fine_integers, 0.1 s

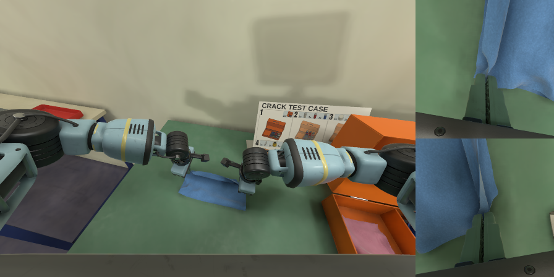R 422 -139 30, 22 -3 -98, 95 -23 22, 2. L 485 88 30, 20 -4 -98, -93 30 -20, 2. Base. Head 0 44. Camera 148 0 549, 72 0 -70, 0 -100 0
42153,-13905,3012,23355,18383,2249,162,48495,8781,2959,-17654,24135,-2252,170,0,0,0,14,7687

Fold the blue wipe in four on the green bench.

42152,-13895,2907,23347,18356,2204,138,48596,8930,2858,-17655,24137,-2254,13,5,-1,0,14,7702
